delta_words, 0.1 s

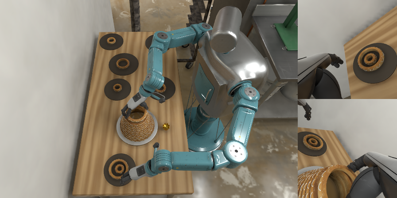R -61 925 510, -1 100 0, -91 -1 -41, 96, tips 16 -14 122, 21 102 125, 5 103 125. L -43 1003 212, 0 100 0, 96 0 29, 96, tips 15 30 112, 21 -123 113, 4 -124 114. Base. Camera 1976, 0 84 54, 100 -1 0

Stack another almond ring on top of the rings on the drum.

R down 3 near 1 tipaway 0 close 9t499511502i500491503m500492501 L away 1t500500500i500500500m500500500 B500500500
